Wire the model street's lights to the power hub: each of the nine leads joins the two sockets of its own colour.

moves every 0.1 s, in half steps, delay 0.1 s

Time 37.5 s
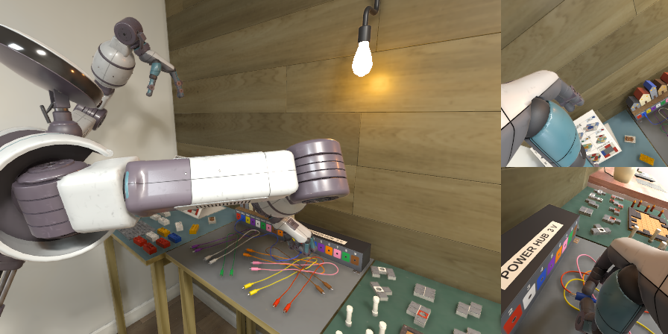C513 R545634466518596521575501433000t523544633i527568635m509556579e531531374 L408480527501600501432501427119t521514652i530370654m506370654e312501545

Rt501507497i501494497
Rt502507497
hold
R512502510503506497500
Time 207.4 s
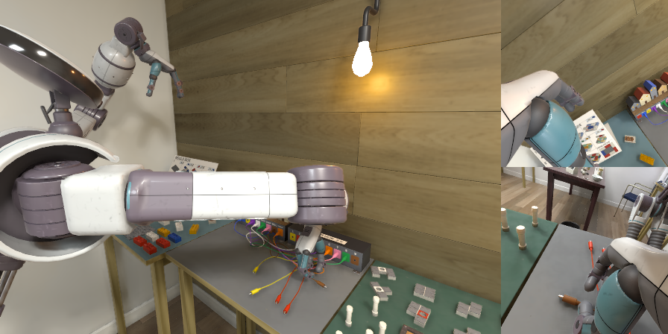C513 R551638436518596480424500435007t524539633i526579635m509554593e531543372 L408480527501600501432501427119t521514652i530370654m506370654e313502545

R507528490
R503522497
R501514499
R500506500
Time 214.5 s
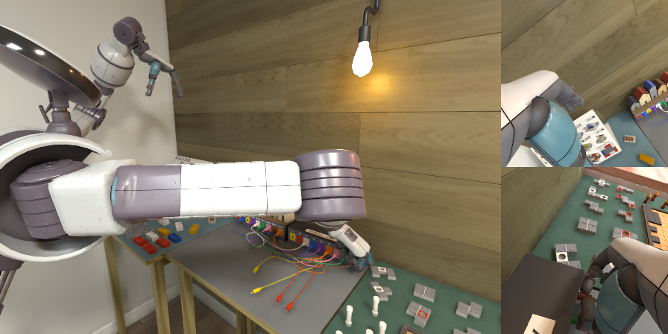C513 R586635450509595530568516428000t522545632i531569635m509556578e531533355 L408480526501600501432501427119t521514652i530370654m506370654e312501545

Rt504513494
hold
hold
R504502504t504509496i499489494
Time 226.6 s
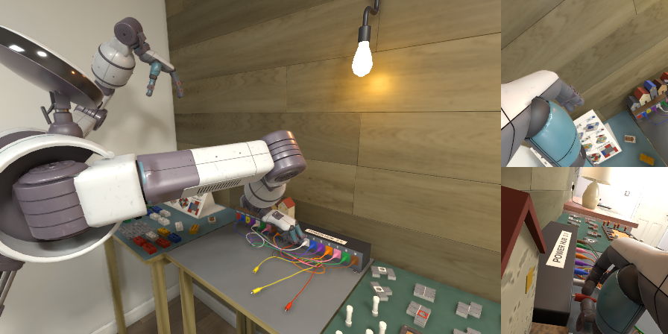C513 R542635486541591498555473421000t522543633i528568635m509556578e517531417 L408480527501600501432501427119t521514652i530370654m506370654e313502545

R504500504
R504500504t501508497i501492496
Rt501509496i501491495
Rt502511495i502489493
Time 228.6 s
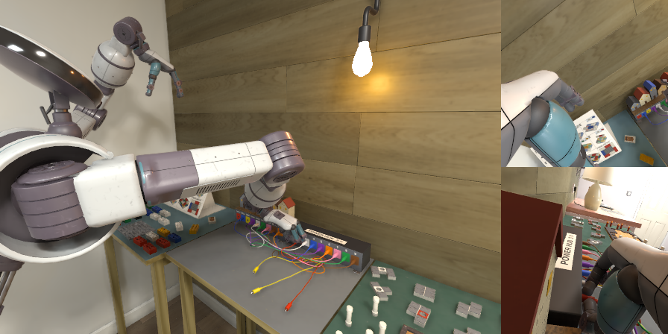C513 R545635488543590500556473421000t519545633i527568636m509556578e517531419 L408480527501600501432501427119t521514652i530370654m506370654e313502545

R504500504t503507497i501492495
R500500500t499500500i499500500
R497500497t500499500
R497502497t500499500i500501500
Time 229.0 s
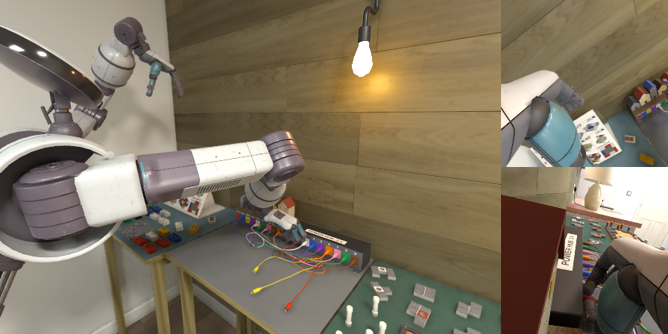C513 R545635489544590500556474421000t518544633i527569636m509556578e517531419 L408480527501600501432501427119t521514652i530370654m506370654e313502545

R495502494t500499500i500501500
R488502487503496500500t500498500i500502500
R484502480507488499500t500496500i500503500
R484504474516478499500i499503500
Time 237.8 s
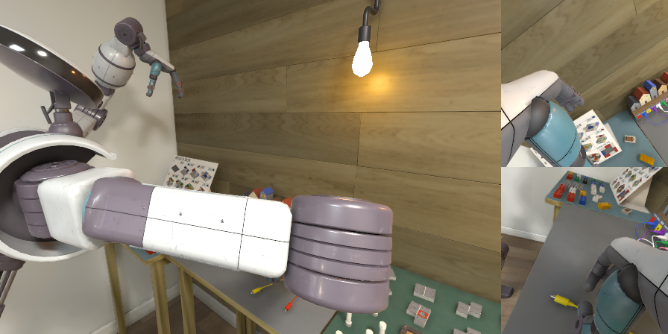C513 R508634431477596485442500582007t524539633i526578636m509554593e524539318 L408480527501600501432501427119t521514652i530370654m506370654e313502545

R471530481500502500500
R472534482
R481534485
R492528494
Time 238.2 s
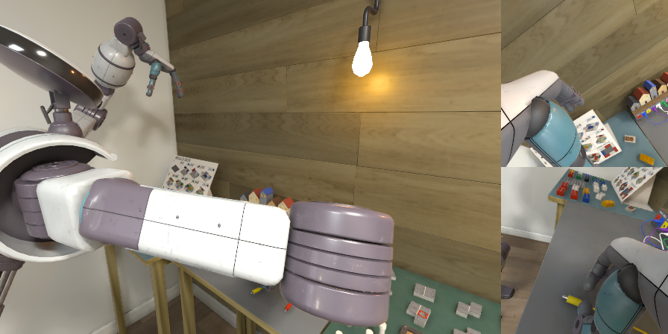C513 R503639428477596485443500582007t524539633i526578636m509554593e523541316 L408480527501600501432501427119t521514652i530370654m506370654e313502545

R496520498
R499514499
hold
hold
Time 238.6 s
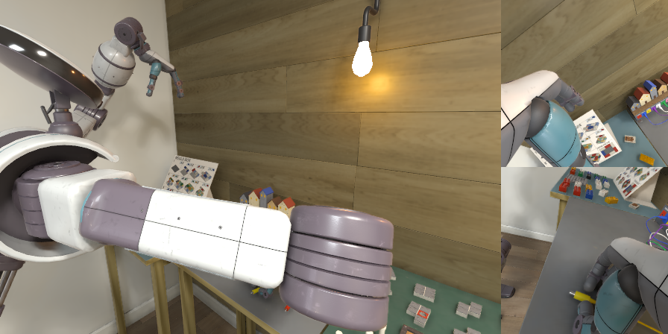C513 R502643427477596485443500582007t524539633i526578635m509554593e523542316 L408480527501600501432501427119t521514652i530370654m506370654e313502545

R500506500t500499501
hold
Rt500501501i500499500
Rt500504501i500495500
hold
Ri501495500
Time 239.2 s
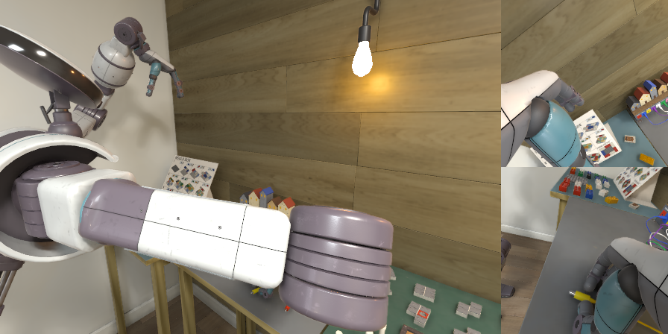C513 R502643427477596485443500582003t525541632i527575635m509554593e523542316 L408480527501600501432501427119t521514652i530370654m506370654e313502545

Rt499502501i500495501
Rt499502501
Rt499503501i499500500
Rt500500499i500499498m500500499
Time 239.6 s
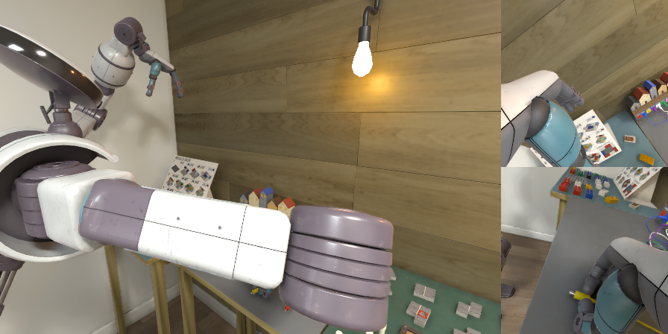C513 R502643427477596485443500582000t524542633i527570636m509554593e523542316 L408480527501600501432501427119t521514652i530370654m506370654e313502545

Rt500503498i501496497m500500496
Rt500504498i501493497
Rm500500496
Rt500505499m500500496
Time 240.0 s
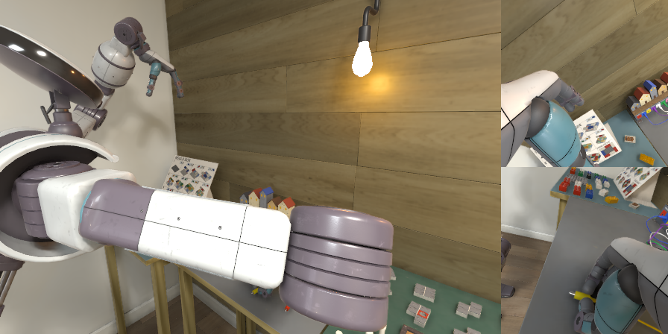C513 R502643427477596485443500582000t525543632i527569634m509554589e523542316 L408480527501600501432501427119t521514652i530370654m506370654e313502545

Ri501495498m500500496
Rt501506499m500500496
Ri501494498m500500496
Rt501508498i501493497m500500496
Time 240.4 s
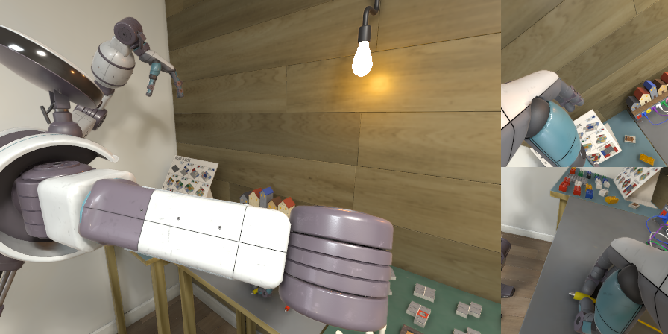C513 R502643427477596485443500582000t525543632i528569635m509555584e523542316 L408480527501600501432501427119t521514652i530370654m506370654e313502545

R499500499t501512495i502489494m500500496
R499494499t502513494i503488493m500501497
R500482500t502514494i503487493
R501468504500496500500t501510496i501490495m500501498
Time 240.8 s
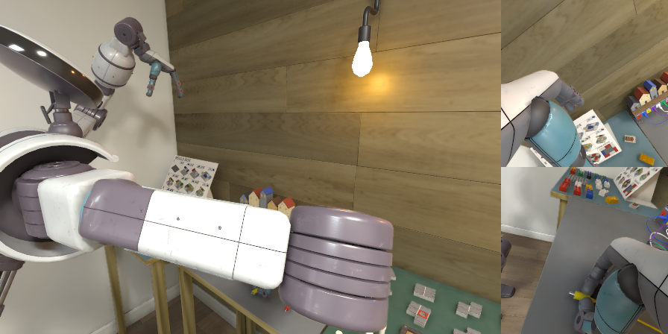C513 R502643427477596485443500582000t524544632i528568635m509555580e523542316 L408480527501600501432501427119t521514652i530370654m506370654e313502545

R502454511501474501500t501506498i497495498
R506446521503448503500t502506497e525482565
R514450536504428504500t502507497i500494497e535482602
R518462546503418506500t502509496i501492496e536486627
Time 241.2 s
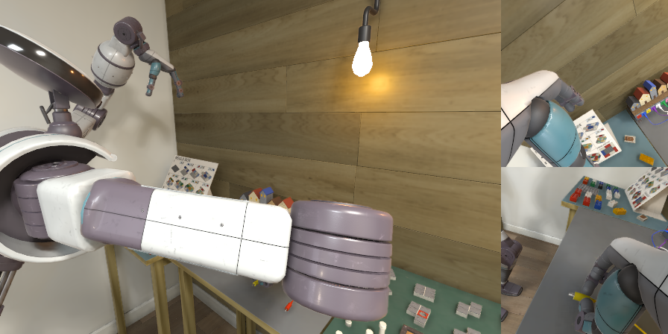C513 R502634428480596483430498571000t524544633i527568636m509556578e524540320 L408480526501600501432501427119t521514652i530370654m506370654e313502545

R521476552501414507500t502510495i502491495e533494647
R522484556500414506500t502512494i502490494e525496659
R522494556498412507500t502513493i502488493e515500663
R521496557497412506500t503514493i503487493e504502660
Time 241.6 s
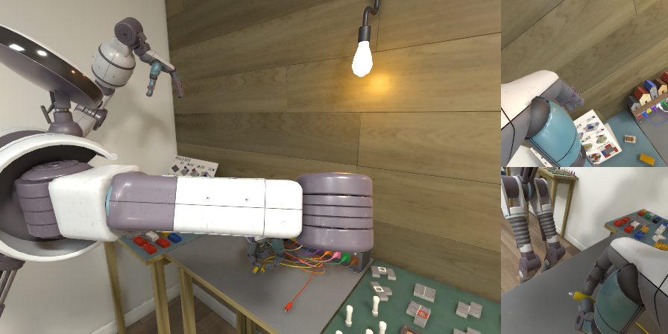C513 R507628438488596476403493521000t524544633i527568635m509556578e531538348 L408480527501600501432501427119t521514652i530370654m506370654e313502545

R521500557497412506500e494502653
R521502557497412503500e486500647
R521506555494412503500t502515492i496488492e479500637
R521504555494412503500e473488629
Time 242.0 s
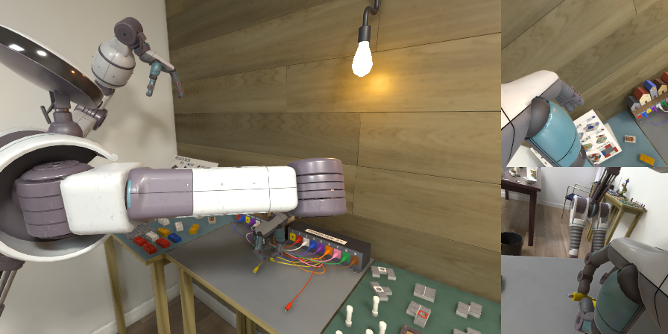C513 R512628449500596472409488461000t524544633i535566635m509556578e530539378 L408480527501600501432501427119t521514652i530370654m506370654e313502545

R522504553494412503500e467468623
R523504555493412501500t506515492e463464610
R521506552492412500500e459454603
R524506552493414498500e460452589
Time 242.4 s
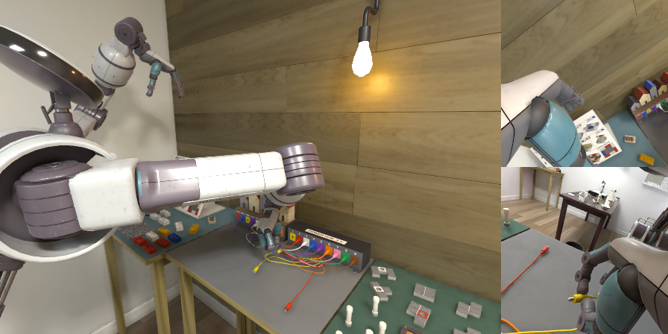C513 R517629459514595473448483416000t522545633i536565634m509556578e524535402 L408480527501600501432501427119t521514652i530370654m506370654e313502545

R525506550493414498500e465458568
R524506549493412498500t508514492i494489493e471466551
R524506549494412497500
R525508548495412494500
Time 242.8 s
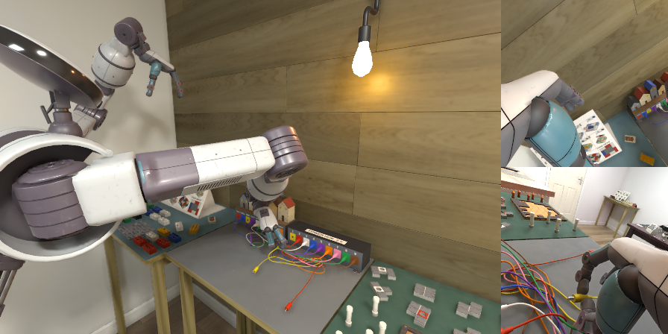C513 R523631470527594481505479402000t522545633i534566635m509556578e517527416 L408480527501600501432501427119t521514652i530370654m506370654e312501545

R527508546495416494500t506515492i501488493e494480505
R524510543495422494500e499484499
R521508538496440496500
R516506532499458496500
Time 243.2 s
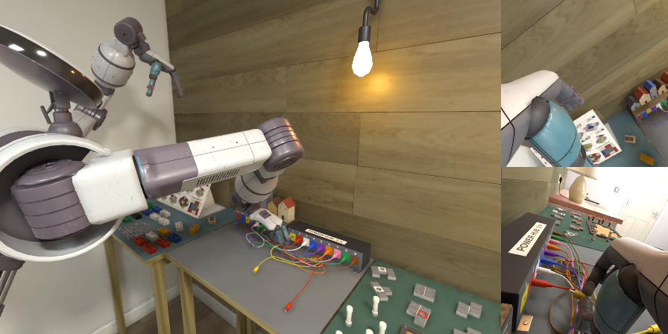C513 R529633481537593497561473425000t526544633i527568636m509556578e515522419 L408480527501600501432501427119t521514652i530370654m506370654e313502545

R509504519501476499500
R503502506501490499500
Rt504514493i502490494
Rt502509495i501494496
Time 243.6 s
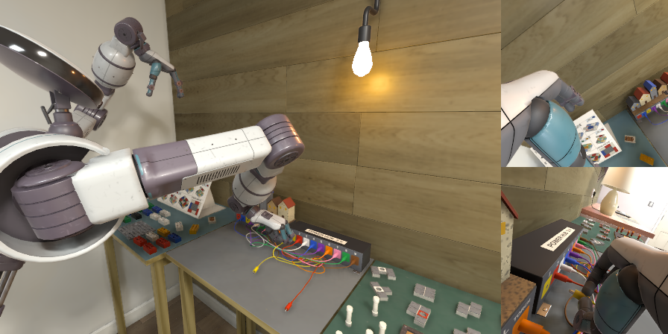C513 R530633484538593502571473435000t526544633i527568636m509556578e515520418 L408480527501600501432501427119t521514652i530370654m506370654e313502545

R503498503t502507497i501495498
R512488516497498503500t501507497
R520480528494496505500
R523498531493494507500i501495497
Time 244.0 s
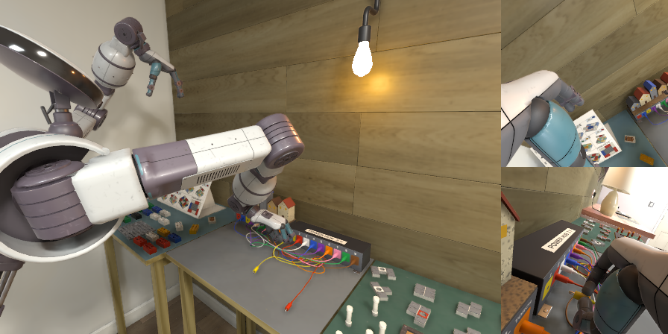C513 R532632486537593502572473436000t526544633i527569636m509556578e515519419 L408480527501600501432501427119t521514652i530370654m506370654e313502545

R522524523494494505500
R514528512t501507496i501494496
Rt501509496i501492496
Rt501507497i501494497
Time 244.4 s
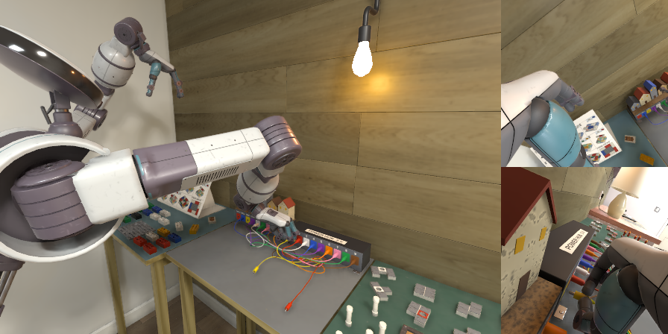C513 R535635490534594499574473439000t526544633i527569636m509556578e514522421 L408480527501600501432501427119t521514652i530370654m506370654e313502545

R499500499
hold
hold
R503498503
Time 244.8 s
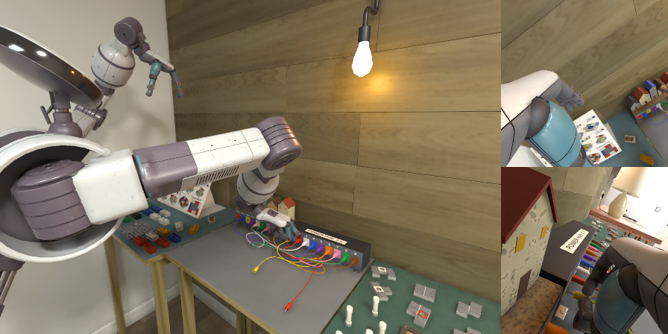C513 R535635490534594500574473439000t526544633i527569636m509556578e514522421 L408480527501600501432501427119t521514652i530370654m506370654e313502545

R504496504501500499500
R505496506
R504498504
R504500504
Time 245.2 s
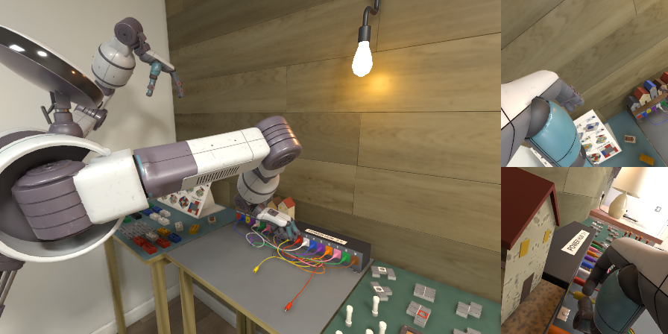C513 R536634491535594500574473439000t526544633i527569636m509556578e514522421 L408480527501600501432501427119t521514652i530370654m506370654e313502545

R505500506
R507500507
R507500507t501507496
R507500510t501509496i501492496m500500501
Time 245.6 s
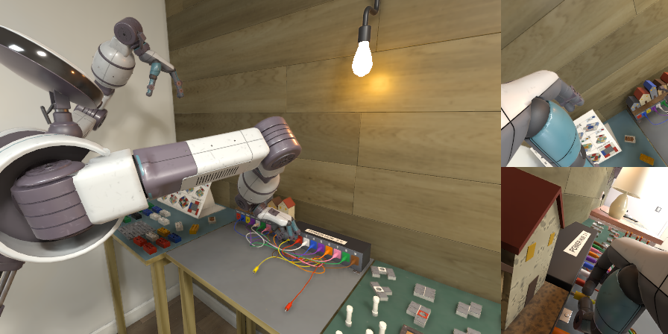C513 R537634492535594500574473439000t526544633i527569636m509556578e514522421 L408480527501600501432501427119t521514652i530370654m506370654e313502545

R507502510t502510495i502491495
R508502512t502512494i502489494
R510502510t503513493i502488493e504514496
R511500515t503514492i503487492e507524493
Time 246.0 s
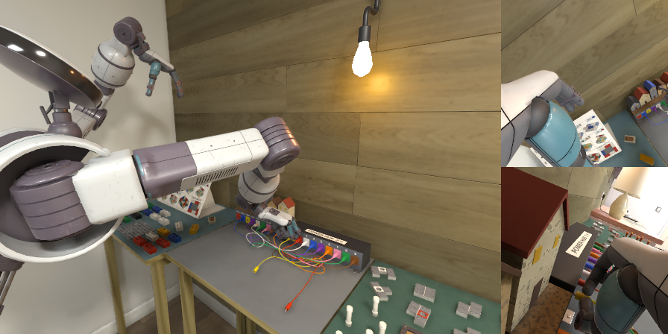C513 R537634493535594500574473439000t524544633i527569636m509556579e514523422 L408480526501600501432501427119t521514652i530370654m506370654e313502545

R511502512e507524493
hold
Rt504514493i501486492
hold
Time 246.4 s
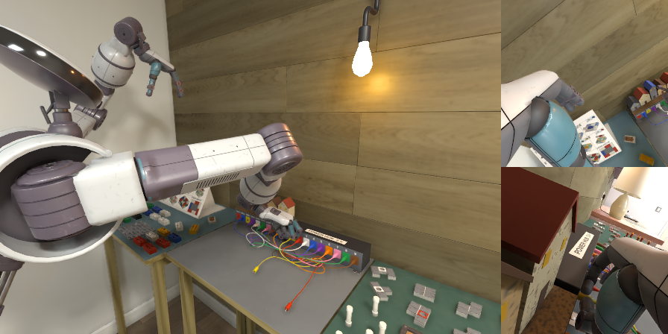C513 R538634494535594500574473439000t524545633i530569636m509556579e515526420 L408480526501600501432501427119t521514652i530370654m506370654e313502545

Rt502513494i499486491
hold
R512496522
R513494529
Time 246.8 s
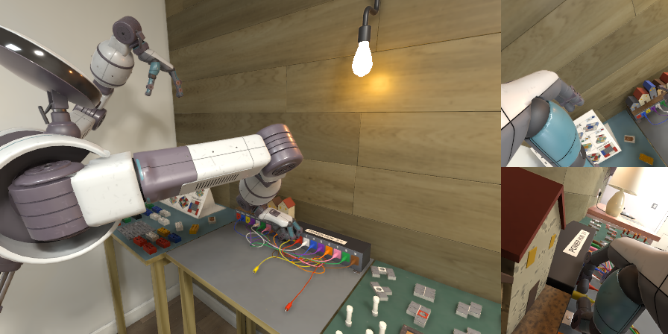C513 R538635491535594501572473436000t528543634i536567637m509556579e515527420 L408480526501600501432501427119t521514652i530370654m506370654e313502545

R514494530
hold
hold
hold
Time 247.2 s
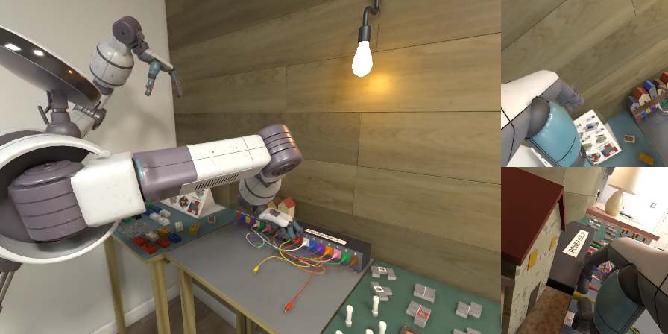C513 R538635492536593500571473435000t527543634i536567637m509556579e515527420 L407480525501600501432501427119t521514652i530370654m506370654e313502545

R508498514t500509496i495490493
R503500503t500501500i499500500
R500500500t500499500i501501500
Ri502501500
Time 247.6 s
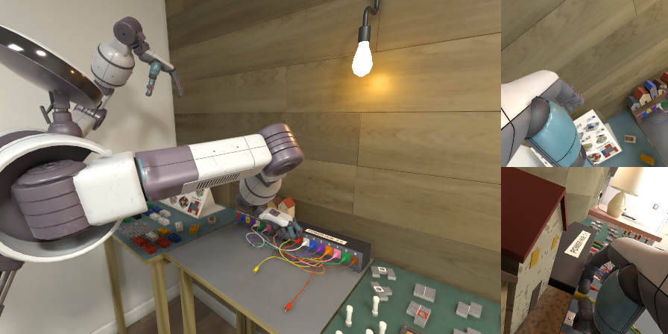C513 R538635492536593501573473437000t526543633i534568637m509556579e516527420 L408480527501600501432501426119t521514652i530370654m506370654e312502545

R496500498t500498500
R493500498t500498500i501501500
R490500498t499495500i498508499m500499506
R489502497i495509499m500499507
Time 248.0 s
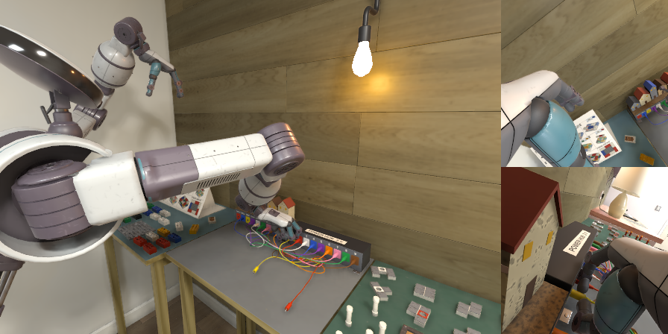C513 R537635491535594501574473438002t527540634i536570637m509556579e516526419 L408480527501600501432501427119t521514652i530370654m506370654e312502545

Rt499498500i495507499m500499507
R496498498t499502500i496501500m500499506
Rt499503500i497498500m500500506
Rt499503500i497498500
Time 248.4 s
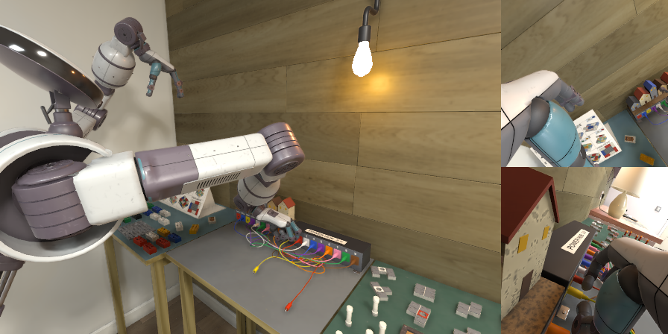C513 R535635491535594500574473439007t525538634i530578636m509554588e516526419 L408480527501600501432501427119t521514652i530370654m506370654e313502545

R500502500501500499500t499503499i497498499m500500503
R496504496512498492500t499505500i498496500
R492504491520498484500i499495500
R493502490525498480500i500495500
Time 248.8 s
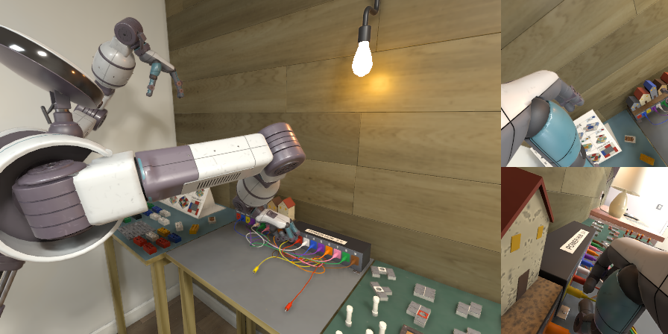C513 R535635490538592505574473438001t524543633i527574636m509554592e516526418 L408480527501600500432501427119t521514652i530370654m506370654e313502545

R497502494522498480500t500503500i501494500
R499502499515498486500t500504500i501495500
R499502501506500495500t500504500i500495500
R503498503t500504500i500499500
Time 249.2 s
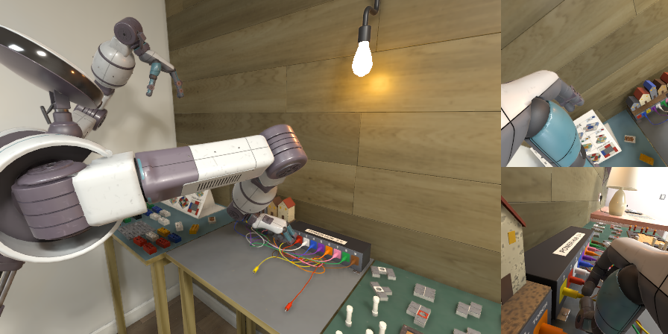C513 R534635490548586518571473435000t524547634i528567636m509554592e517527417 L408480527501600501432501427119t521514652i530370654m506370654e313502545

R503500503t500505499
R505500506t500501499i500498499
R508500509t501503497i501495497m500500499
R511500512m500500498
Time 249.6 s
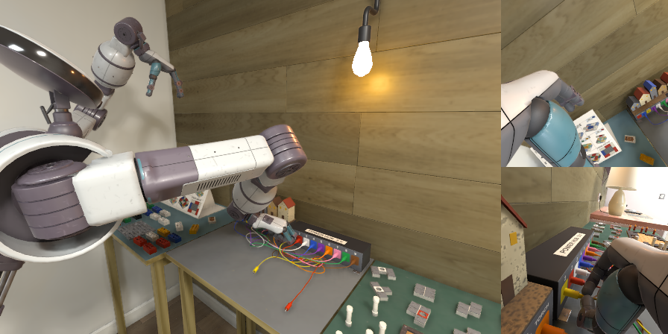C513 R535635490549586517571473435000t523548634i527567636m509554592e517527417 L408480527501600501432501427119t521514652i530370654m506370654e313502545

R509500513t502504498i501495498m500500497
R508500512m500500497
Ri501494498m500500497
Rt503506498
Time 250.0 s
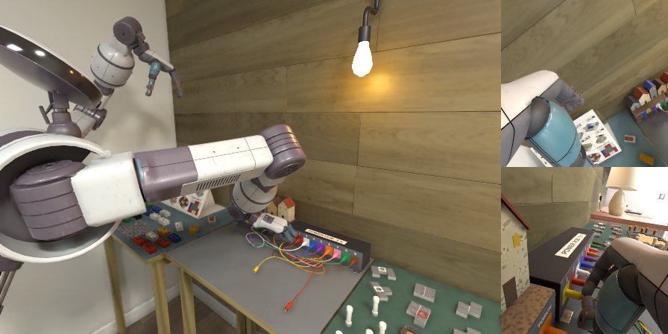C513 R535635491549586517571473435000t522548633i527567636m509554589e517527417 L408480526501600501432501427119t521514652i530370654m506370654e313502545

R508502512i501493497m500500498
hold
R505502506t503503499i501497498m499500500
R501500501t503497500i500503499m500500503
Rt502493501i499508500m500499504
R501500501t502492501i499509500m500499504
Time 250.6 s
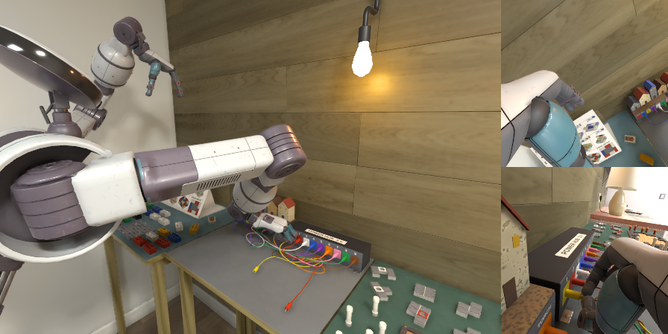C513 R535635491549586518571473435000t523548633i528568635m509554588e517527417 L408480527501600501432501427119t521514652i530370654m506370654e313502545

R501500499t500495500i499508501m500500503
R500500497i500503500
R497500497m500501501
Ri500499500
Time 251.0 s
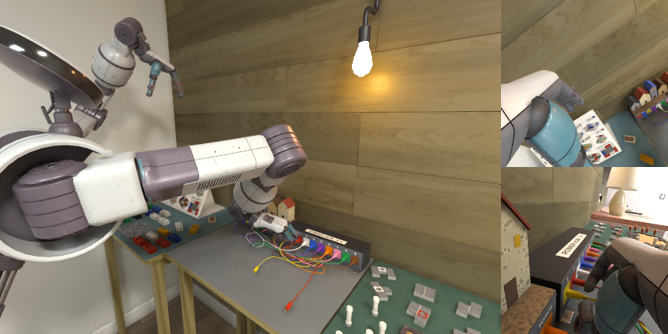C513 R535635491549586517571473435004t524541633i527577635m509554592e517527417 L408480527501600501432501427119t521514652i530370654m506370654e313502545

hold
R500500500
hold
hold
R496496496t500498500i499502500
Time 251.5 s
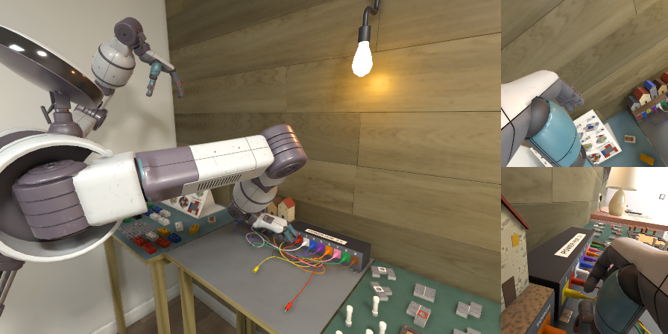C513 R535635491548586517571473435004t524540633i527576635m509554593e517527417 L408480527501600501432501427119t521514652i530370654m506370654e313502545

R490490490
R482484481i500502500
R475480474500506500500
R466484469500532503500
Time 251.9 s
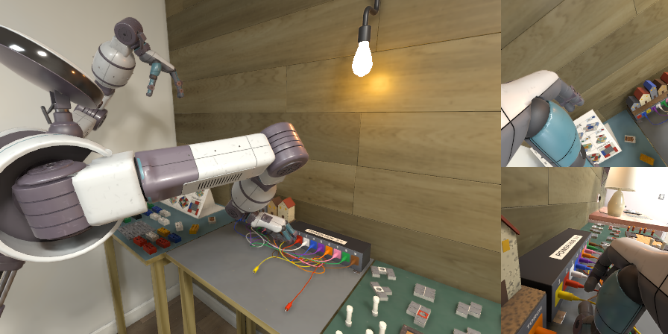C513 R532632487549586517570473434007t524539633i526578635m509554593e518525415 L408480527501600501432501427119t521514652i530370654m506370654e313502545

R460490469501560507500
R463496475504580510500e483530538
R471498481504588510500e479516542
R474498483504590510500e476502542
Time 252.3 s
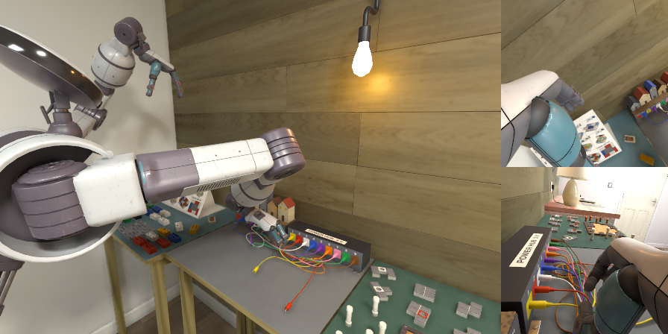C513 R525630481548588499539478410007t524539633i526578635m509554593e517529418 L408480527501600501432501427119t521514652i530370654m506370654e313502545

R474500481505590509500e485512528
R475496482508590506500e500522500
R475502479510588507500e513536482
R480502478511588506500e521534470
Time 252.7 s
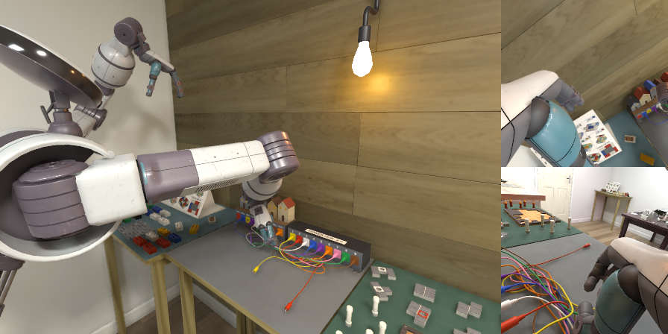C513 R519630476536590477479484404007t524539633i526578635m509554593e514531423 L408480527501600501432501427119t521514652i530370654m506370654e312502545

R480500478510590505500
R480500478510590502500
R480502475511590500500
R480502475510588499500
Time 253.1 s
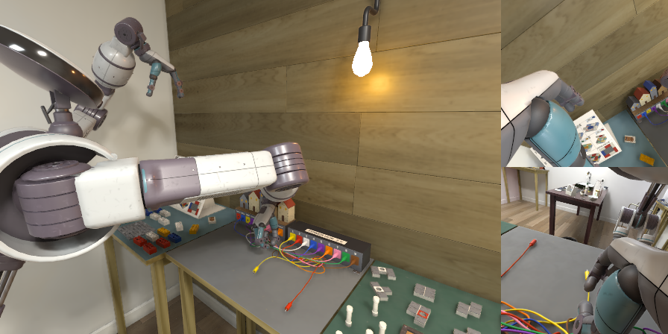C513 R514630471517593467427489433007t524539633i526578635m509554593e519537414 L408480527501600501432501427119t521514652i530370654m506370654e313502545

R481504474510588499500e538502399
R478506474510590496500e538510383
R481504474509590495500
R480508472509586495500
